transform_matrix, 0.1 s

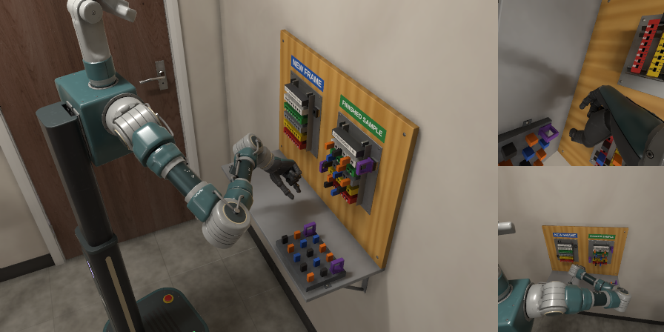R 459 -346 1022, 12 -76 -64, 85 41 -33, 28, tips 15 17 124, 15 77 125, 6 43 75, -10 40 66, -22 39 60. Base. Camera -281 -1131 1974, 46 64 -62, 80 -60 -3
matrix: -0.509 0.852 0.122 0.459 0.504 0.410 -0.760 -0.346 -0.698 -0.325 -0.638 1.022; gripper: 0.028; thumb: 0.015 0.017 0.124; index: 0.015 0.077 0.125; middle: 0.006 0.043 0.075; ring: -0.010 0.040 0.066; little: -0.022 0.039 0.060
base: 0.000 0.000 0.000

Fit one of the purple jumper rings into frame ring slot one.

matrix: -0.421 0.904 0.075 0.452 0.638 0.354 -0.684 -0.367 -0.644 -0.240 -0.726 1.017; ring: -0.010 0.040 0.067; little: -0.021 0.039 0.060
